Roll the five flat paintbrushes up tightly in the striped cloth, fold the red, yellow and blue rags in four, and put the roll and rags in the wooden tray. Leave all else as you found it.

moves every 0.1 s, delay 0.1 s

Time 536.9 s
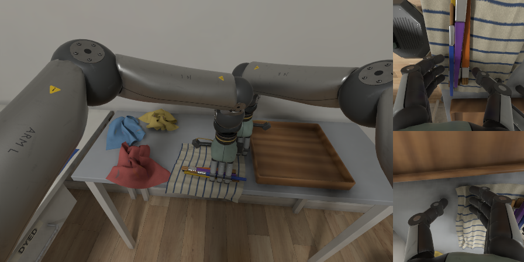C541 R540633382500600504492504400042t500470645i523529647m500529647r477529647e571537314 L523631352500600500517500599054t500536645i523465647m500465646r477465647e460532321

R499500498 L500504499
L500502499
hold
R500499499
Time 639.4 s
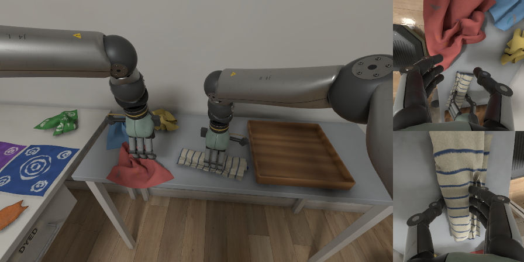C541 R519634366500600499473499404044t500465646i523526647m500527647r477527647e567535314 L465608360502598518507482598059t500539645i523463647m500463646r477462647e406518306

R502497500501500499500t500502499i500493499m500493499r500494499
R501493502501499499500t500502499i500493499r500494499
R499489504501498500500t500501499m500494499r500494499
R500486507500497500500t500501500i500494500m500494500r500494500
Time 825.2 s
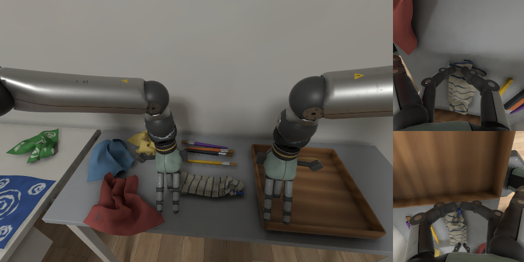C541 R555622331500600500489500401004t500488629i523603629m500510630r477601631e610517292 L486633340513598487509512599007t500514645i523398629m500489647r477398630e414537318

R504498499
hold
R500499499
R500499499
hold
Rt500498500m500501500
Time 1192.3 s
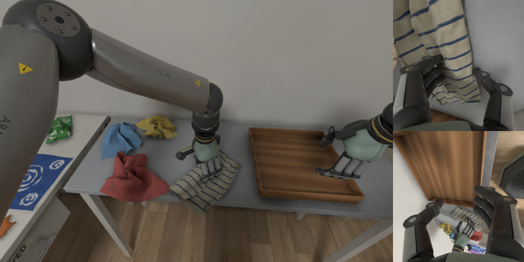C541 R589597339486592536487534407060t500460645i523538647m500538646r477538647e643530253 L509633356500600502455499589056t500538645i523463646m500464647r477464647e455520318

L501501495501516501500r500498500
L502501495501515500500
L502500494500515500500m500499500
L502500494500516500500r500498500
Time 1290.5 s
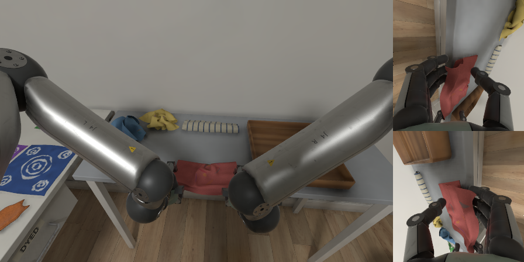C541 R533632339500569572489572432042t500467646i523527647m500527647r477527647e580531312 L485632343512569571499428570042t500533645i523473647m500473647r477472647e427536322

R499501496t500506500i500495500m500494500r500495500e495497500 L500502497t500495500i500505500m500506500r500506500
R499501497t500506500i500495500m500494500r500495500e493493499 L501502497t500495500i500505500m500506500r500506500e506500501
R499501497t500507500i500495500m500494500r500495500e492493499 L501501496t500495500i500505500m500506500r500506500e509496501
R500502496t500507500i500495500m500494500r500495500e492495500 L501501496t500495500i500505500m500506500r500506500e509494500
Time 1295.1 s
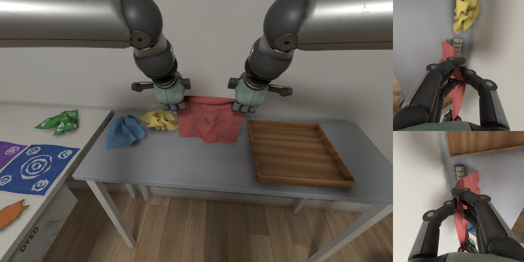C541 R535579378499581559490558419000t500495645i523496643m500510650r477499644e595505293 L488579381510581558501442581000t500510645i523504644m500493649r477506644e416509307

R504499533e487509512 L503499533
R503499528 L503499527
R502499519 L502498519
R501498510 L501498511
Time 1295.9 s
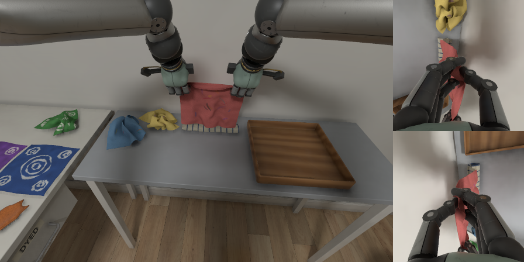C541 R536579396499581559490559420000t500495644i523496643m500510650r477499644e588508299 L489579398510581558501442581000t500510645i523504644m500493649r477506644e424512311

hold
hold
L500499499
hold
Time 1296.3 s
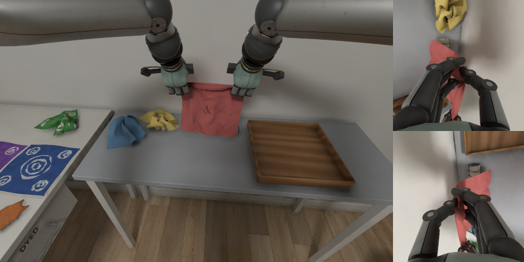C541 R536579396499581559490559420000t500495644i523496643m500510650r477499644e588508299 L489579398510581558501441581000t500510645i523504644m500493649r477506644e424512311

hold
hold
hold
hold
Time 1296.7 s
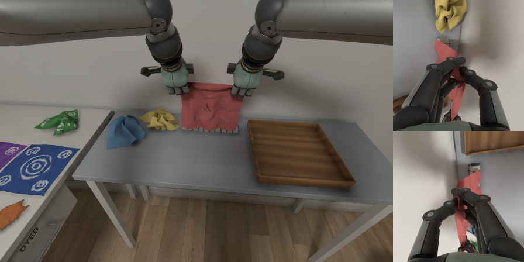C541 R536579396499581559490559420000t500495644i523496643m500510650r477499644e588508299 L489579398510581558501441581000t500510645i523504644m500493649r477506644e424512311

hold
hold
hold
hold
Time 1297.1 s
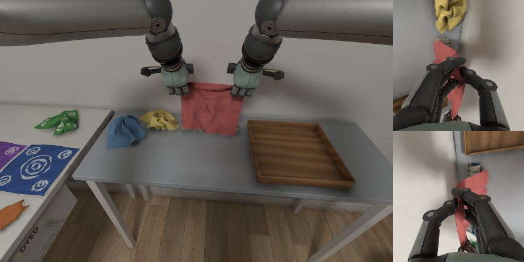C541 R536579396499581559490559420000t500495644i523496643m500510650r477499644e588508299 L489579398510581558501441581000t500510645i523504644m500493649r477506644e424512311

hold
hold
hold
hold
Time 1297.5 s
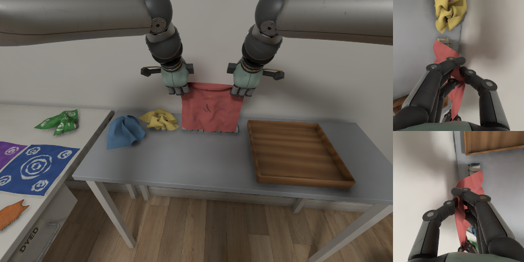C541 R536579396499581559490559420000t500495644i523496643m500510650r477499644e588508299 L489579398510581558501441581000t500510645i523504644m500493649r477506644e424512311

hold
hold
hold
hold
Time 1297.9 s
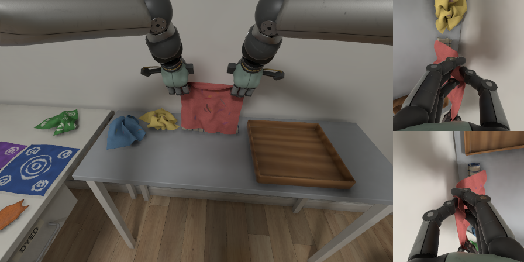C541 R536579396499581559490559420000t500495644i523496643m500510650r477499644e588508299 L489579398510581558501441581000t500510645i523504644m500493649r477506644e424512311

hold
hold
hold
hold
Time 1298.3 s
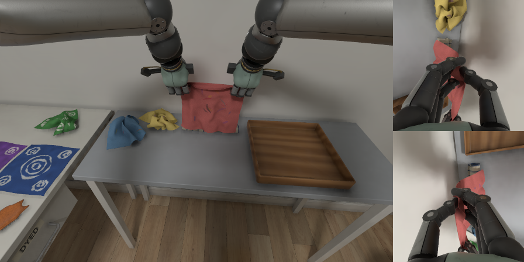C541 R536579396499581559490559420000t500495644i523496643m500510650r477499644e588508299 L489579398510581558501441581000t500510645i523504644m500493649r477506644e424512311

hold
hold
hold
hold
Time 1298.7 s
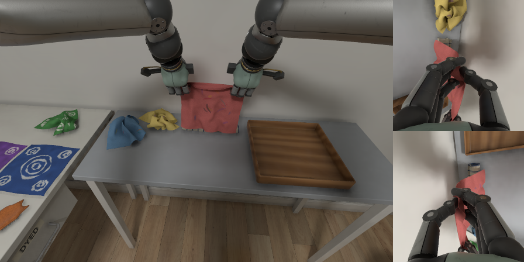C541 R536579396499581559490559420000t500495644i523496643m500510650r477499644e588508299 L489579398510581558501441581000t500510645i523504644m500493649r477506644e424512311

hold
hold
hold
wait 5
R500501497 L499502497
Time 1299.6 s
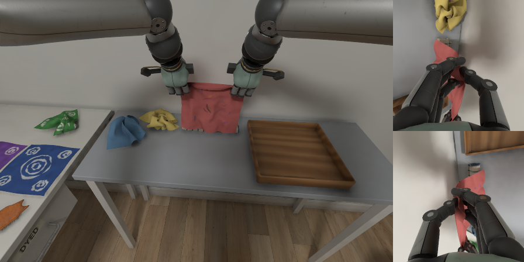C541 R536579396499581559490559420000t500495644i523496643m500510650r477499644e588508299 L489579398510581558501441581000t500510645i523504644m500493649r477506644e424512311

R500505494 L499505495500501500500
R500510490 L498509491
R500513487 L498513487
R499515482 L498516483e494503500
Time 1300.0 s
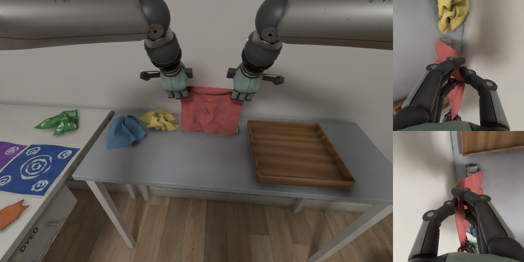C541 R536582393499581559490559420000t500495644i523496643m500510650r477499644e589509298 L489582396510581558502441581000t500510645i523504644m500493649r477506644e422513311

R499516478 L498517479
R498517476 L497517476
R498516476 L497516476
R498516477 L497516477
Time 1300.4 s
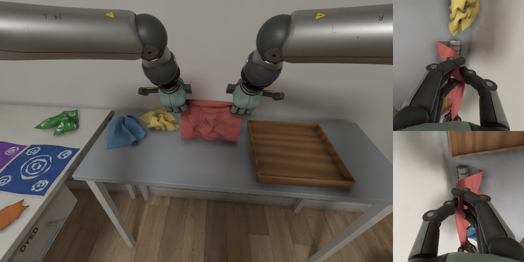C541 R536589384499581559490559420000t500495645i523496643m500510650r477499644e594511298 L488590387510581558502441581000t500510645i523504644m500493649r477506644e418514310

R498516477e506502499 L498517476
R498516476e505502499 L498516476
R498516476e504502499 L498515476
R499516476 L498516475
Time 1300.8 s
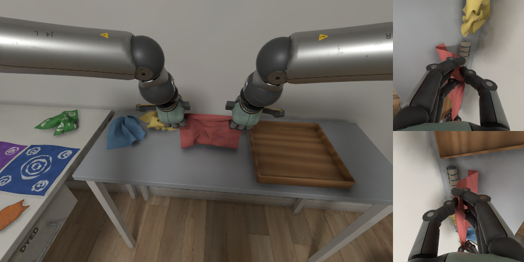C541 R535597374499581559490559420000t500495645i523496643m500510650r477499644e596511297 L487597377510581558502441581000t500510645i523504644m500493649r477506644e415516310

R498515477 L498516476
R498516476500499500500 L497516477
R498516476 L497516477e499503501
R498515477 L498516476e501502502
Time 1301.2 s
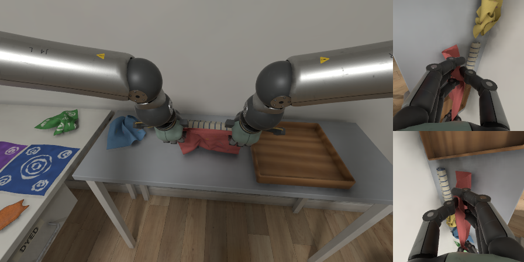C541 R534604364499581559490559420000t500495645i523496643m500510650r477499644e598513297 L486604368510580558502441581000t500510645i523504644m500493649r477506644e413518310

R498516477 L498515476e502504503
R498516476 L497516476e502505503
R498517476501500500500 L497517476
R499516477 L498516477501500500500
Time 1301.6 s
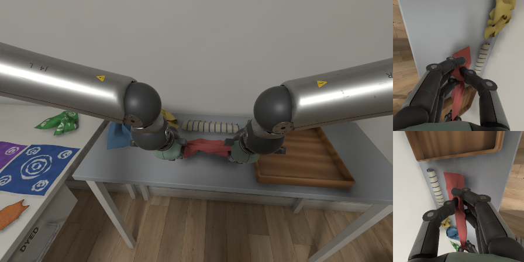C541 R533611355498580559490559420000t500495645i523496643m500510650r477499644e597514298 L485611358510580559502441581000t500510645i523504644m500493649r477506644e413519311

R499516477 L498516477
R498516476 L498516476
R498516477501500500500 L497516477
R498516477e486505508 L497516477501500500500
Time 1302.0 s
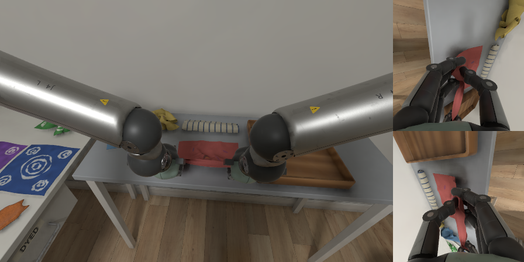C541 R533619345498580560490560420000t500495645i523496643m500510650r477499644e595517301 L485619348510580559502440580000t500510645i523504644m500493649r477506644e416521313

R498516476 L498517476
R498516477501500500500 L498516477
R498516477 L498516477
R498514479 L498514479501500500500e521506508
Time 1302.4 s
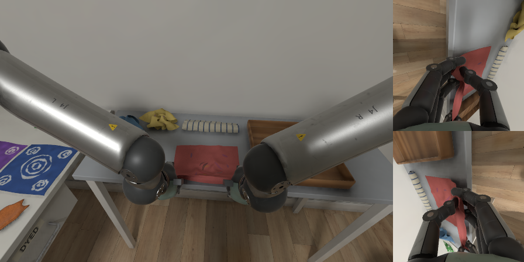C541 R532626335498579561490561421000t500495644i523496643m500510650r477499644e588519305 L484626338510579560502439580000t500510645i523504644m500493649r477506644e421525317

R499512482 L498512481e522505507
R499509487 L498508487
R500505491501501500500 L499505492
R500502495
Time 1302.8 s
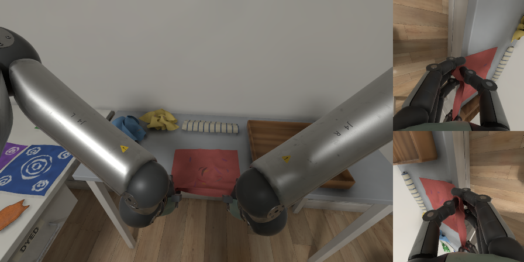C541 R531631329498579562490561421000t500495644i523496643m500510650r477499644e581523309 L483631332510579561502439579000t500510645i523504644m500493649r477505644e430527320

R500500498500500500500 L500500498
hold
hold
R500496500 L500497499
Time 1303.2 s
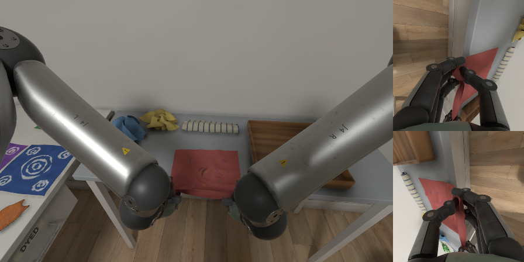C541 R532632328498579562490561422000t500495644i523496643m500510650r477499644e579523309 L483632331510579561502439579000t500510645i523504644m500493649r477505644e431528320

R500493502499500500500 L500495501499500500500
R501488504497500499500 L501491503497500500500
R501484507495500499500 L501488506495499501500
R501480511492500500500 L501485509493499501500
